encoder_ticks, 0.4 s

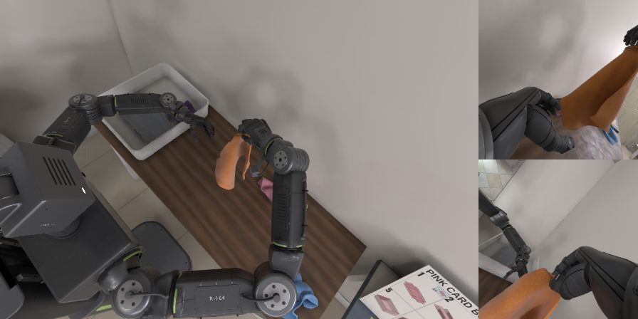R joints 100 48 -74 91 129 -57 -33, 534 -89 1215, 12 43 -89, 23 86 45, 2, tips 15 35 103, 17 49 105, 4 49 104, -11 45 102, -24 46 92. L joints 55 49 -65 86 145 -44 -5, 533 90 981, -40 -87 -28, -90 43 -3, 49, tips 12 -8 105, 18 -70 106, 3 -70 106, -11 -71 102, -23 -69 93. Torso joints 708. Base. Camera 188 -304 1828, 40 24 -89, 70 -70 13
3180,2598,1209,3084,3519,1398,1671,2,15,35,103,17,49,105,4,49,104,-11,45,102,-24,46,92,2674,2604,1305,3031,3700,1550,1993,49,12,-8,105,18,-70,106,3,-70,106,-11,-71,102,-23,-69,93,708,0,0,2048

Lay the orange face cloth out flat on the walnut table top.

3158,2545,1237,3012,3584,1307,1564,0,14,44,99,17,43,102,4,47,103,-11,46,102,-24,46,92,2641,2564,1356,3001,3679,1526,2030,48,12,-9,105,18,-70,106,3,-71,105,-11,-71,102,-23,-72,92,709,0,0,2048
